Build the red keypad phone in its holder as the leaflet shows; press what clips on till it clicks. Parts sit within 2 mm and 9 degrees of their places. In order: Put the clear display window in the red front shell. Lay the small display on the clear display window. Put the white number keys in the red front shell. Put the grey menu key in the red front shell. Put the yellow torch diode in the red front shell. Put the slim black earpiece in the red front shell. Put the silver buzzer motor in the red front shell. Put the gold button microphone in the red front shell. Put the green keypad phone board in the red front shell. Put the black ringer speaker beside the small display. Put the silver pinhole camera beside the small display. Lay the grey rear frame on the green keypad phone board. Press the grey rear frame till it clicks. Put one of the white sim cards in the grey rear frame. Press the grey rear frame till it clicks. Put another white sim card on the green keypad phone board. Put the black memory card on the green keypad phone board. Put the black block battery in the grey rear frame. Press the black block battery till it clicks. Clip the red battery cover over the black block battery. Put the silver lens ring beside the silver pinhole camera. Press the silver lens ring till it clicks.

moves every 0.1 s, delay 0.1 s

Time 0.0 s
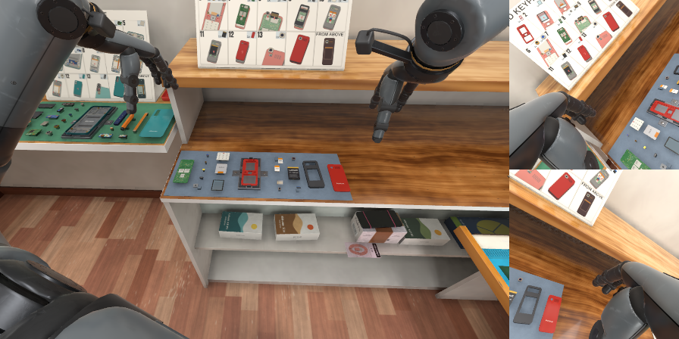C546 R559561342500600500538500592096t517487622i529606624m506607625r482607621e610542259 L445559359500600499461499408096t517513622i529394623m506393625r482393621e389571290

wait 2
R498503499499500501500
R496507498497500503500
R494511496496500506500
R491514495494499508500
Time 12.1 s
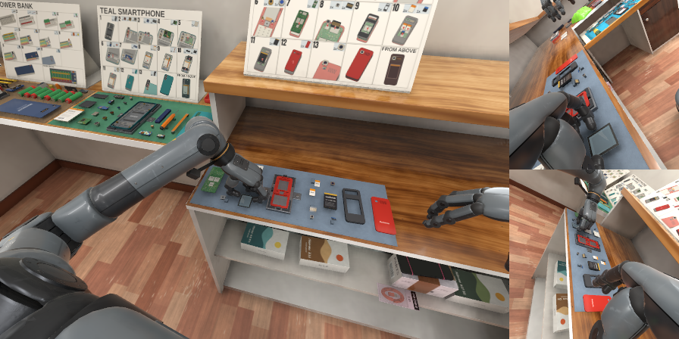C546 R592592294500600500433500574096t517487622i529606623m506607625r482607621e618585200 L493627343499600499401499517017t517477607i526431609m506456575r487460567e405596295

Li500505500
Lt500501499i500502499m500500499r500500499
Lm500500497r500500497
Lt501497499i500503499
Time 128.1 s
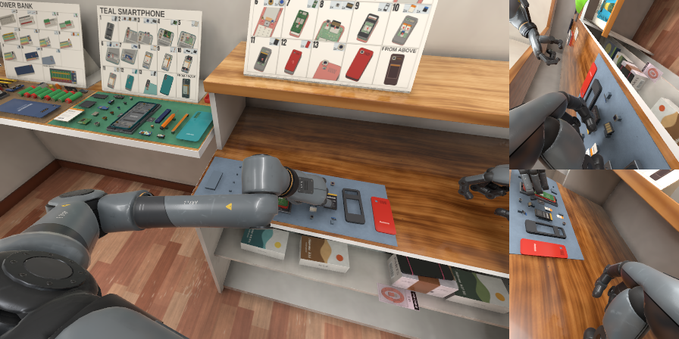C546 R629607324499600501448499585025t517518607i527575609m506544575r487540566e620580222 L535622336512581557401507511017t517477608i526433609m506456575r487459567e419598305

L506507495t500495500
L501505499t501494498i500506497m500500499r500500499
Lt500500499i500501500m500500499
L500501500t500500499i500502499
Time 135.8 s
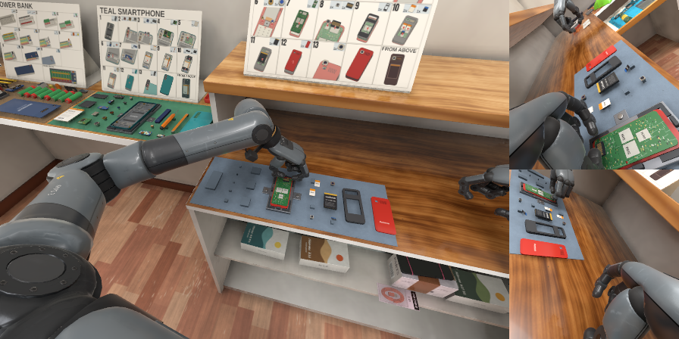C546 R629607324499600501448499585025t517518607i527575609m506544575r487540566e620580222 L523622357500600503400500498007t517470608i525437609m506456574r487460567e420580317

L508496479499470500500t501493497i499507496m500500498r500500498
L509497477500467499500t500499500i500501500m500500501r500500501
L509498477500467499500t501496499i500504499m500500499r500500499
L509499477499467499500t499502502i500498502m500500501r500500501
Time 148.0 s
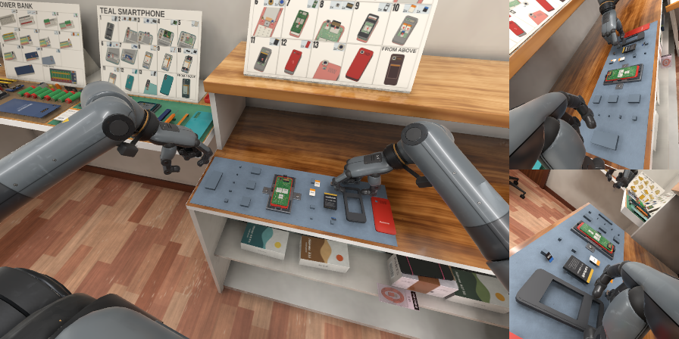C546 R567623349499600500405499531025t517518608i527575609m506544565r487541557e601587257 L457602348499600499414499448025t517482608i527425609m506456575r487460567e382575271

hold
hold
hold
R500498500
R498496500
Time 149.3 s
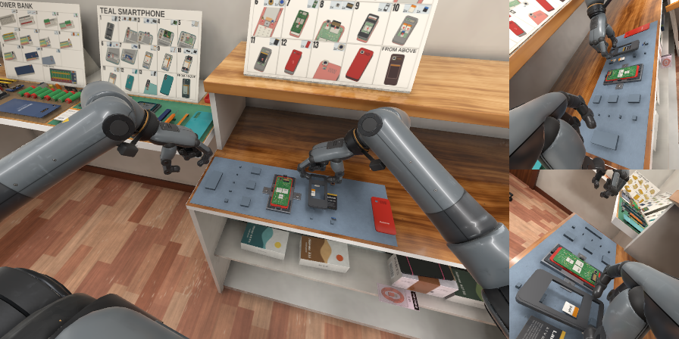C546 R537617355499600499407499537025t517518608i527575609m506545564r486542556e588587268 L457602348499600499414499448025t517482608i527425609m506456575r487460567e382575271

R458505509500502501500
R468505507500502501500
R483505503 L501500499
R495505501
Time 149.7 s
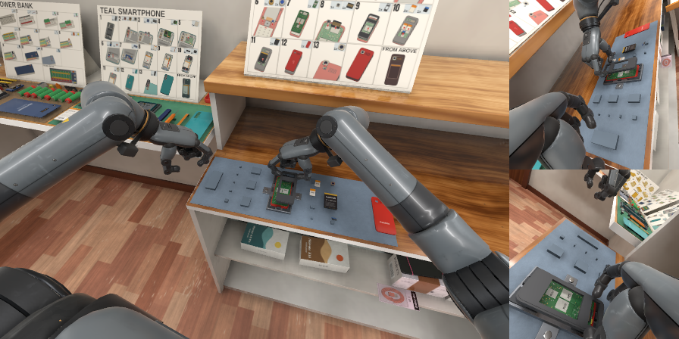C546 R521619359498600498408499539025t517518608i527575609m506545564r486542556e581587273 L457602348499600499414499448025t517482608i527425609m506456575r487460567e382575271

R501504500501500500500
R501501500
hold
R499500500
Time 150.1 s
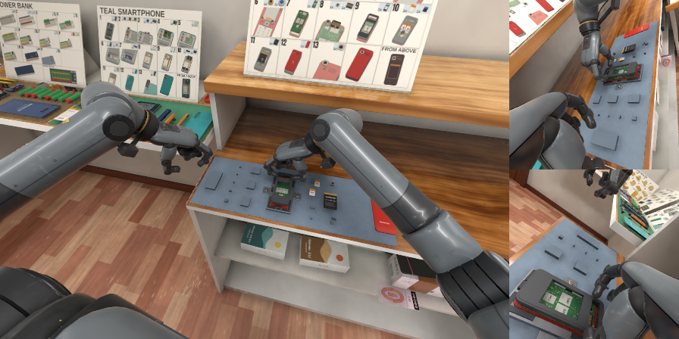C546 R520620359498600499408499539025t517518608i527575609m506545564r486542556e581587272 L458602348499600499414499448025t517482608i527425609m506456575r487460567e382575271

hold
hold
hold
R500503500
R500506500
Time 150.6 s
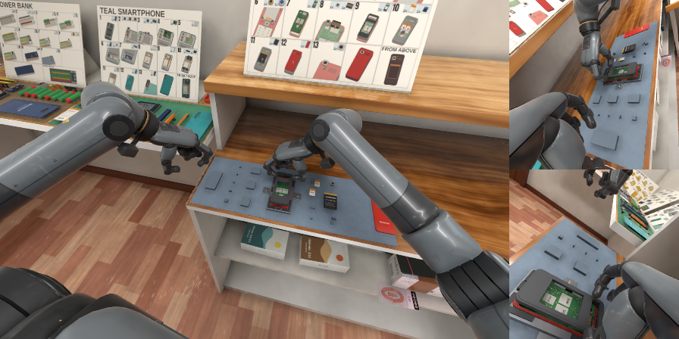C546 R520621359498600499408499539025t517518608i527575609m506545564r486542556e580588272 L458602348499600499414499448025t517482608i527425609m506456575r487460567e382575271

R500507499
R500505499t502507499
hold
R500500500
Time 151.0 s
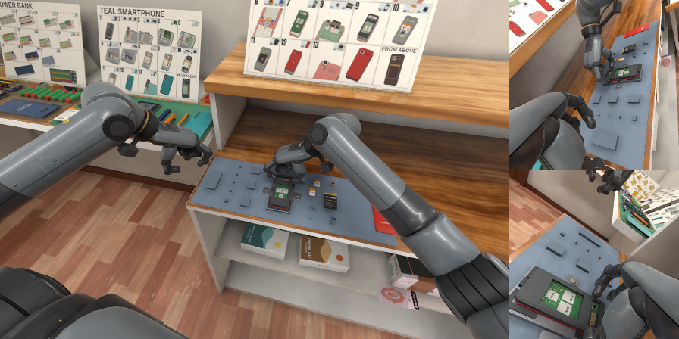C546 R520623359498600499408499539025t517518608i527575609m506545564r486542556e580589272 L458602348499600499414499448025t517482608i527425609m506456575r487460567e382575271

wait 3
Rt501504499i500496499
Rt500500499i500499500
Rt500499500i500501500
Rt500498500i500502500
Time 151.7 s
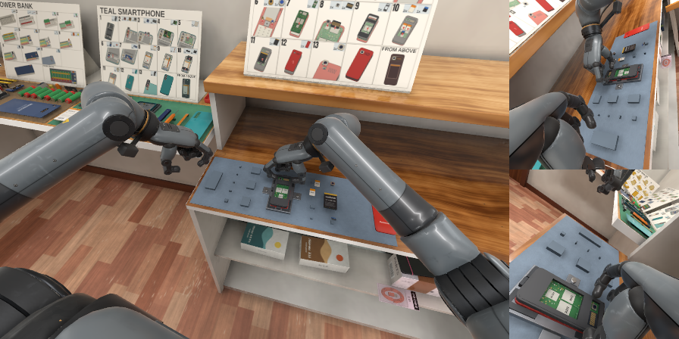C546 R520623359498600499408499539026t517517608i527575609m506545564r486542556e580588272 L458602348499600499414499448025t517482608i527425609m506456575r487460567e382575271

Rt500497501i500503500
Ri500503500m500499502r500499502
Rt500499500m500500506r500499505
Rm500498507r500498506
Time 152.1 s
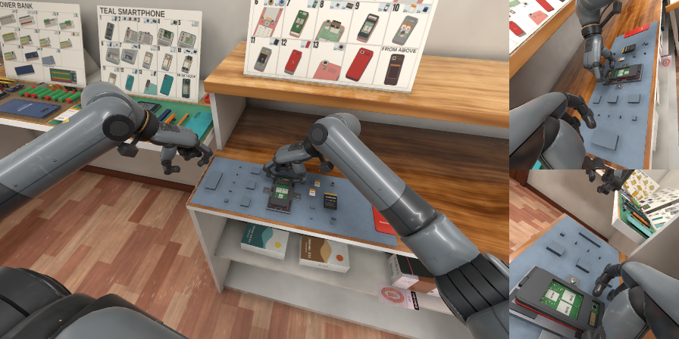C546 R520623359498600499408499539030t517514608i527578609m506544566r487542558e580588272 L458602348499600499414499448025t517482608i527425609m506456575r487460567e382575271

R500498500m500499507r500498506
R500495500m500500505r500499505e503495501
R499495495m500501504r500500504
R497497486500499500500
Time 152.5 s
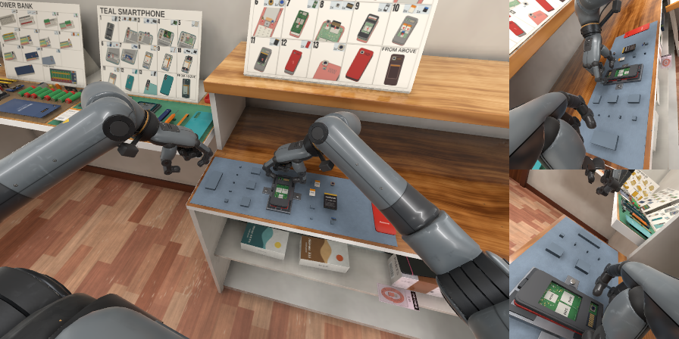C546 R520622358498600499408499539029t517515608i527578609m506544574r487540565e581588272 L458602348499600499414499448025t517482608i527425609m506456575r487460567e382575271

R496500480t500505500i500495500
R495500479501499499500
R496500483501499499500
Rt500503500i499495500
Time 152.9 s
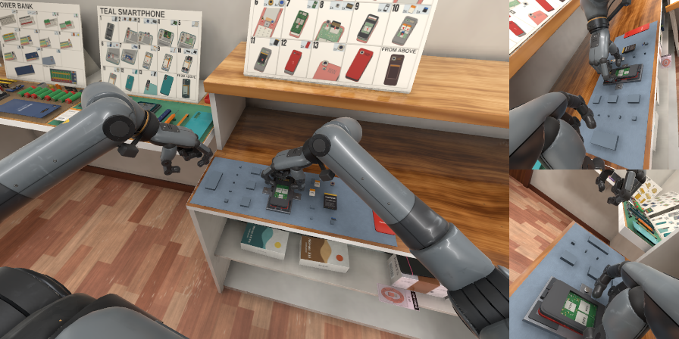C546 R518622350499600501407499538023t517519608i526574609m506544575r487540566e585592267 L458602348499600499414499448025t517482608i527425609m506456575r487460567e382575271

R500501498t500503500i500495500
R500503500
R500505500t500503500
R500508500t500499499i500498499
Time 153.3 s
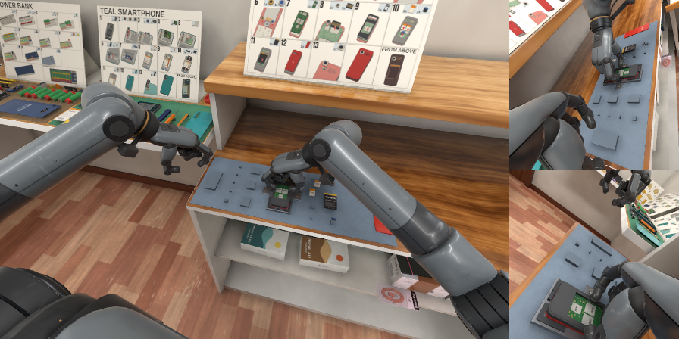C546 R518623350499600500407499537018t517522608i526569609m506544575r487540566e585592267 L458602348499600499414499448025t517482608i527425609m506456575r487460567e382575271

R500511500t500503499i499495498m500500498r500500499
R500513500t501507498i500492497m500500497r500500497
R501514500t501509499i499492498
R501515500i500495499m500500497r500500497
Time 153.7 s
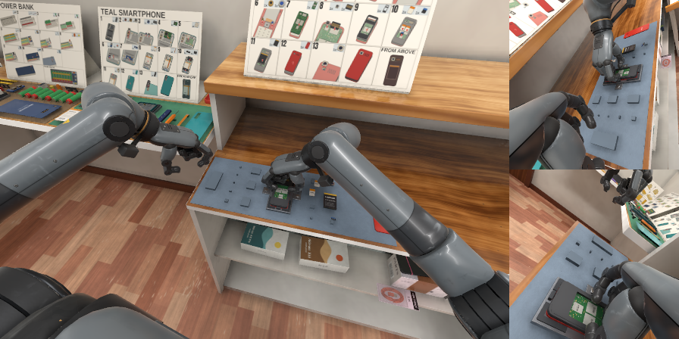C546 R518624350499600501407499538011t518525605i525562606m506544572r487540564e585593268 L458602348499600499414499448025t517482608i527425609m506456575r487460567e382575271

Rt500505501i500500501m500500497r500500497
R498513500t500502503i500504502m500500497 L499501502
Rt500500503m500500497r500500497
Ri500504502m500500497
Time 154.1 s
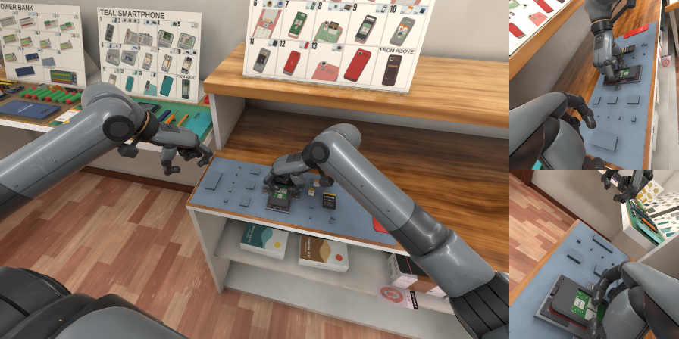C546 R518624351499600501407499538008t518528604i525562606m506544569r487540561e585593268 L457602348499600499414499448025t517482608i527425609m506456575r487460567e381575272

R496513501t499498503i500505502r500501499
R495509501t499497503
R494503501499499500500t499496503i500506503m500500503r500500503
R495498501t500495503i501507503m500500506r500499506
